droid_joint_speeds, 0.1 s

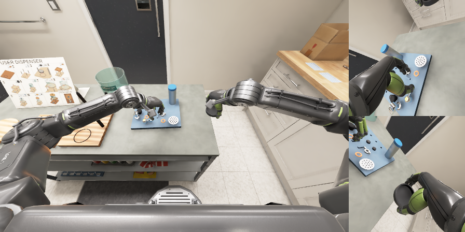R joints 83 57 -86 124 50 -71 55, 474 -188 182, 7 -10 -99, 96 28 4, 69, tips 15 3 125, 23 87 126, 6 87 125, -10 43 55, -22 42 51. L joints 62 42 -70 111 53 -65 26, 485 95 122, 2 4 -100, -77 64 1, 38, tips 15 -20 124, 23 -73 125, 6 -73 125, -10 -41 66, -21 -39 60. Torso joints 460. Base. Head 0 52. Camera 99 -1 603, 62 0 -78, 0 -100 0

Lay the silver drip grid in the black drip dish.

[0.22, 0.87, 0.09, 0.20, 0.95, 0.54, -1.54, 0.44, 0.000, 0.000, 0.000, 0.000, 0.000, 0.000, 0.000, 0.000, 0.000, 0.000, 0.000, 0.000, 0.000, 0.000, 0.000, -0.09, -0.50, -0.10, -0.49, -0.24, 0.09, 0.15, 0.60, 0.000, 0.000, 0.000, 0.000, 0.000, 0.000, 0.000, 0.000, 0.000, 0.000, 0.000, 0.000, 0.000, 0.000, 0.000, 0.009, 0.000, 0.000, 0.00, 0.00, 0.00]
